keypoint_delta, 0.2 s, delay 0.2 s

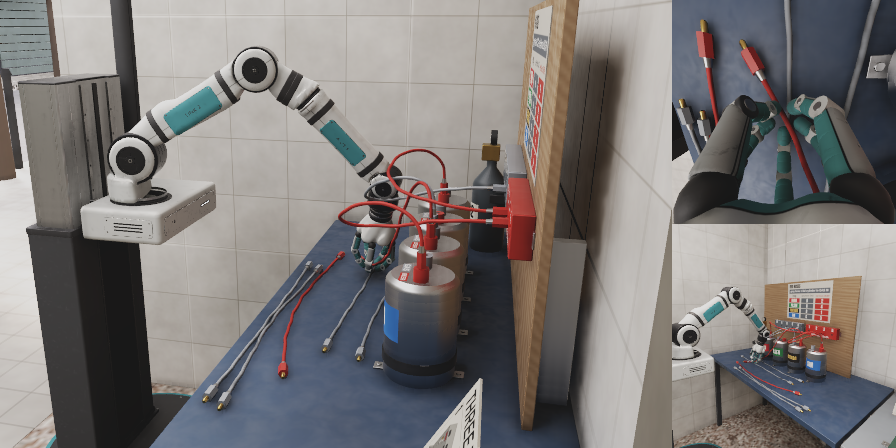R 97 604 1609, -11 95 30, 32 32 -89, 25, tips 0 -19 147, 19 -6 147, 13 17 147, -12 17 147, -19 -6 147. Base. Camera 635, 0 29 96, 100 0 0

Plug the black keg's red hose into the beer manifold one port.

R500500500502503493496497508t500503499i497502499m497497499r502497499l503501499 B500500500
